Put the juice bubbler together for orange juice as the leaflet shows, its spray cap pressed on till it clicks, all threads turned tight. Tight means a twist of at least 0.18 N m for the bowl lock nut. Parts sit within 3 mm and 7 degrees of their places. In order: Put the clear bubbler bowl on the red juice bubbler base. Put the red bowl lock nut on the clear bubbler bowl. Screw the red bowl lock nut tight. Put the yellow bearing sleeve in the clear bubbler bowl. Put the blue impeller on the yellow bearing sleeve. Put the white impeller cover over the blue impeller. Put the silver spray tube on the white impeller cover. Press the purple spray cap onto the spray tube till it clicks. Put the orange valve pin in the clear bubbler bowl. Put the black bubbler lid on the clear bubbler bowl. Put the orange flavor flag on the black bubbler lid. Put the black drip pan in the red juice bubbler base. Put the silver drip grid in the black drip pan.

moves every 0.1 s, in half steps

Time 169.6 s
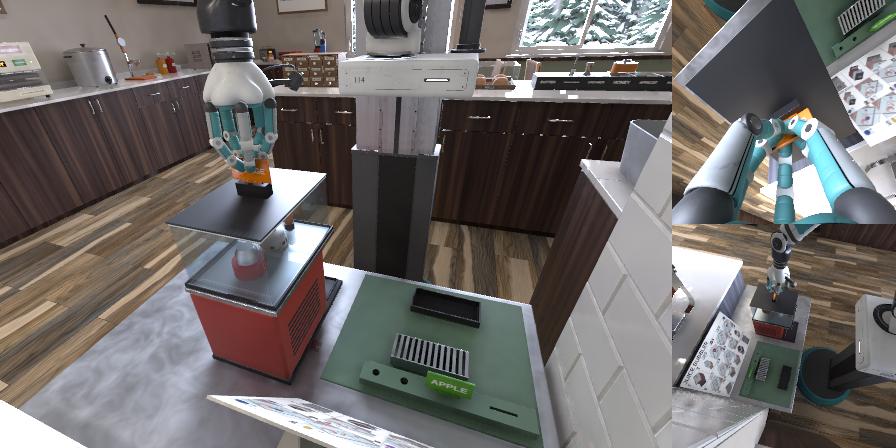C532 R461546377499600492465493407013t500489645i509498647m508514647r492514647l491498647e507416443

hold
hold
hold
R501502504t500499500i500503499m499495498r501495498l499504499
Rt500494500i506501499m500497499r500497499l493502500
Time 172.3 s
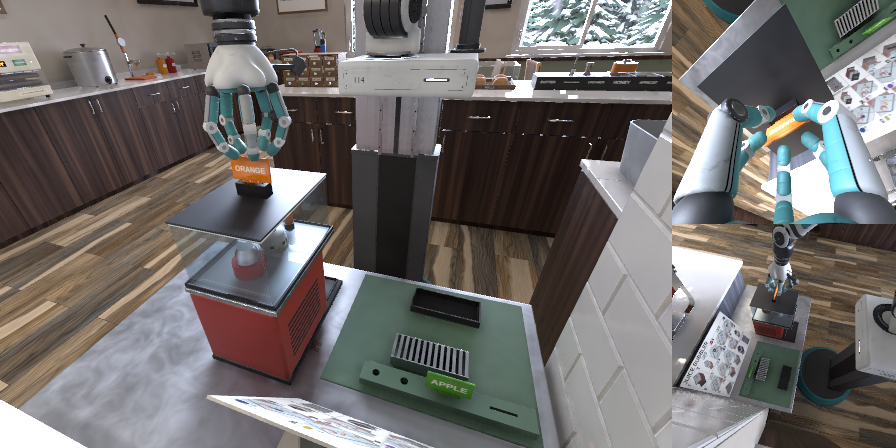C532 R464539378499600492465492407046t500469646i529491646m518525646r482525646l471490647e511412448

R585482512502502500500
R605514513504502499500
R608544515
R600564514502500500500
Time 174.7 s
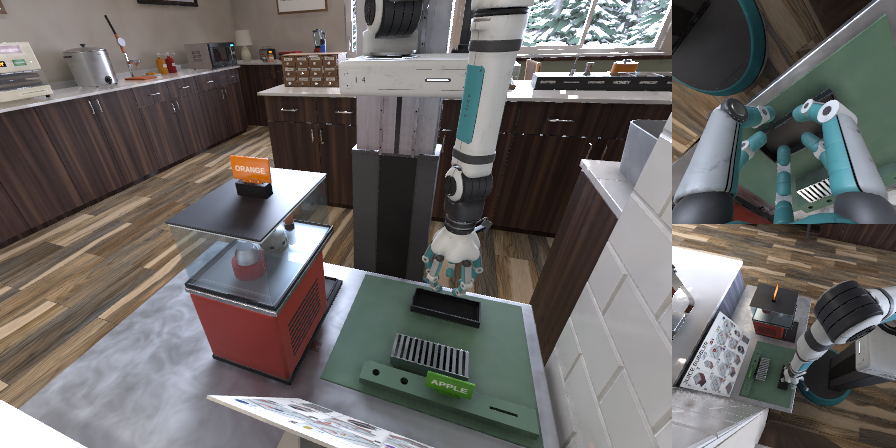C532 R561629389500600500461500408046t500469646i529491646m518525646r482525646l471490647e557465399

hold
R498498502
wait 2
R498500502t500499500
R500508500t500501500i498501499m499499499r501498499l502501499
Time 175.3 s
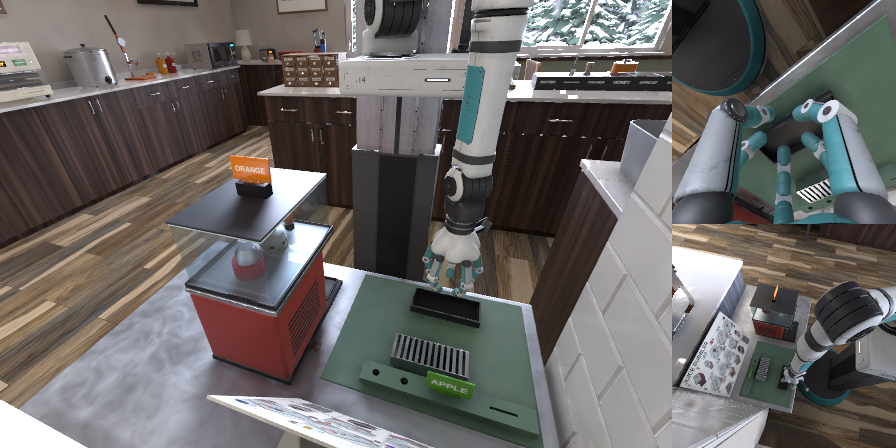C532 R561630389500600500461500408046t500469646i529491646m518525646r482525646l471490647e558465399

R502518500500498500500t500506498i491503496m494492496r506492496l510503496
R502526502t500501500i499500500m500499500r501499500l501501500
R500530502t500504499i493502498m496495498r504495498l507502498
R500528502t500498501i503499502m502503502r498503502l497499502
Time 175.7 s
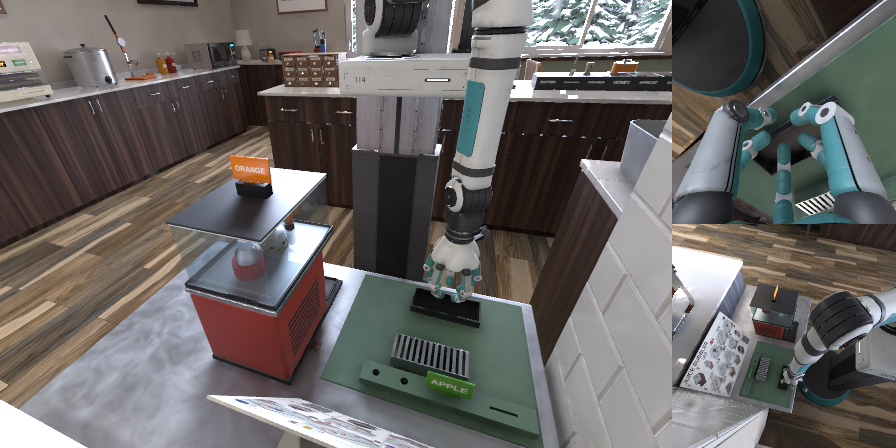C532 R561636388500600500462500407036t500473645i523492645m515521644r485521645l477492645e558471398

R498522502t500502501i500500502m500500502r500500502l501500502
R498512502t500505501i499500502m498498502r500499502l501500502
Rt500504501i497501501m498498501r502497501l504501501
Rt500504500i495502500m497496500r503496500l505502500
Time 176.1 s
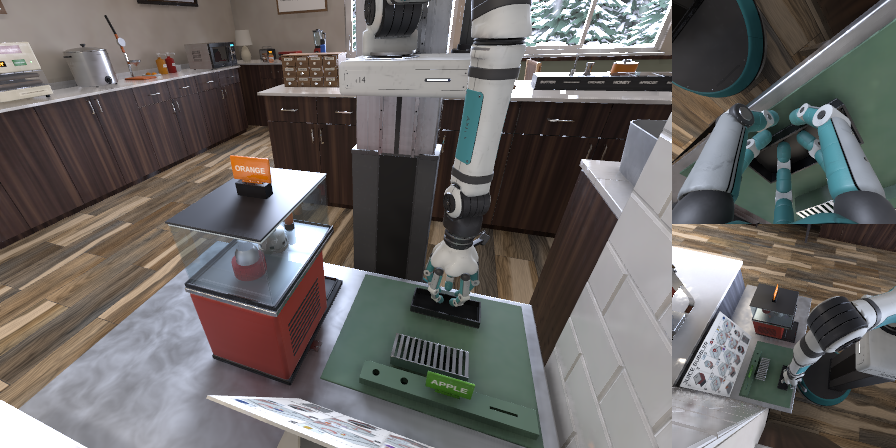C532 R561638388500600500462500407033t500476647i523492647m514520647r485520647l478492647e558474397

Rt500505500i495502500m497496500r503496500l506502500
Rt500505500i495502500m497496500r503496500l506502500
Rt500505500i495502500m497496500r503496500l506502500
Rt500505500i494502500m497495500r503495500l506502500
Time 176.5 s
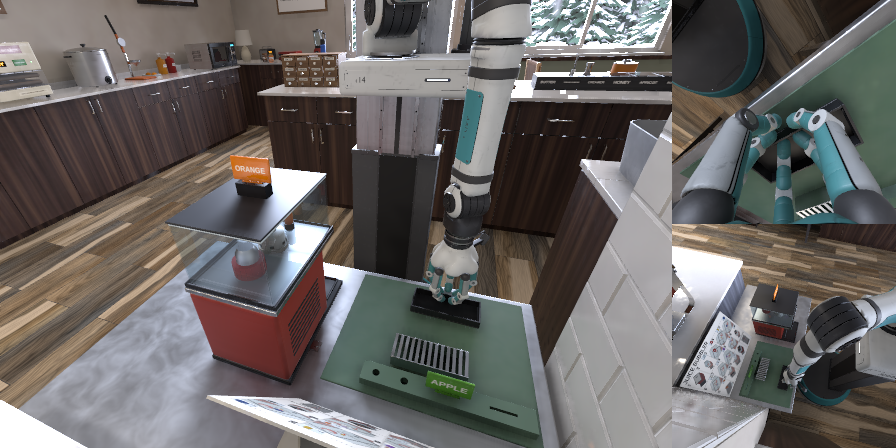C532 R561638388500600500462500407021t500482647i517495647m511516647r489515647l484495647e558474397

Rt500505500i494502500m497495500r504495500l506502500
Rt500505500i494502499m497495499r504495499l506502499
Rt500505500i494502499m496495499r504495499l507502499
Rt500505500i494502499m499499499r500499499l508503500
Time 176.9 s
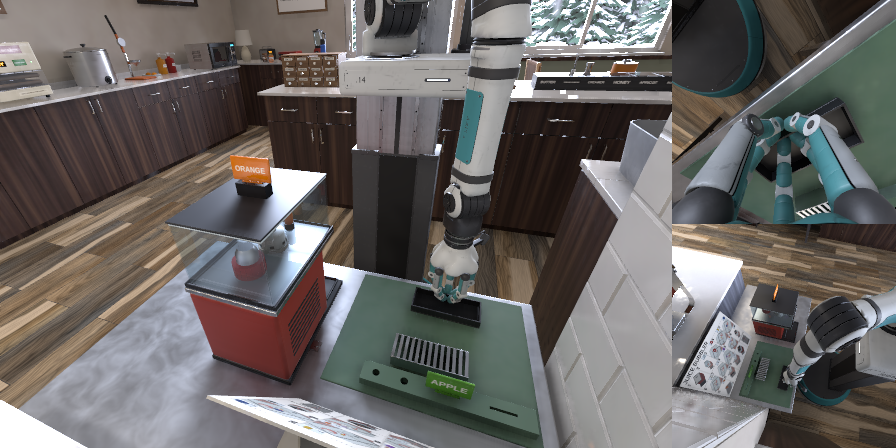C532 R561638388500600500462500407012t500488647i512496648m509512648r492512648l489496648e558474397

Rt500506499i494502499m500500499r500500499l508503501
Rt500507499i492503501
Ri491503501m499498499r501498499l508503498
Rt500505497i493502495m496494497r504494497l510503494
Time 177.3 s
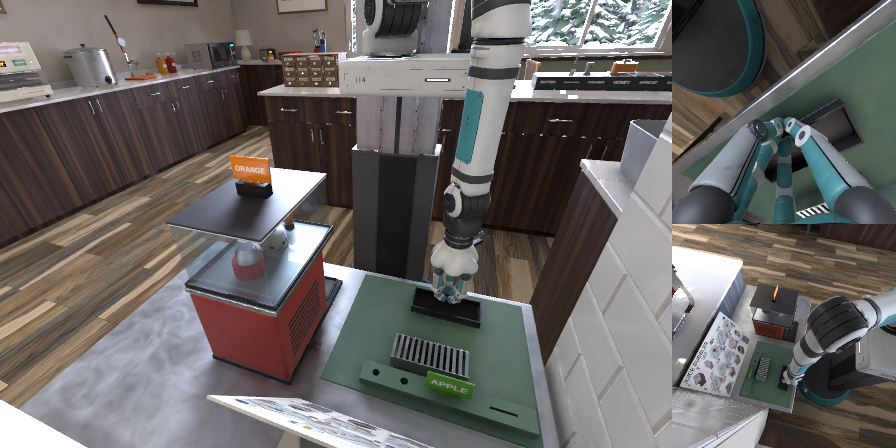C532 R561638388500600500462500407013t500490649i509498651m509514647r491514647l491498651e558474397

Rt500505496
Ri494501493
Rm497494497r503494497
Ri494502496l508503495
